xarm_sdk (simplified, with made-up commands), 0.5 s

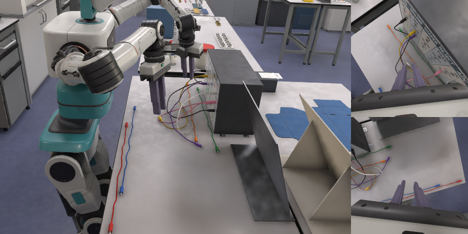R 331 -240 1072, 12 -6 -99, -42 -91 0, 30. L 458 159 1034, 13 27 -96, 89 -45 0, 21. Base. Camera 323 -1235 1593, 6 87 -48, 100 -3 5
right.set_servo_cartesian([331.0, -239.7, 1071.8, 179.8, -7.9, -24.8])
right.set_gripper_position(198)
left.set_servo_cartesian([457.6, 159.2, 1034.3, -179.8, -17.2, 63.2])
left.set_gripper_position(138)
base.move(0.0, 0.0, 0.0)

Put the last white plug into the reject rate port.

right.set_servo_cartesian([331.1, -239.5, 1071.6, 179.8, -7.8, -24.8])
left.set_servo_cartesian([453.4, 149.6, 970.3, -180.0, -15.9, 93.9])
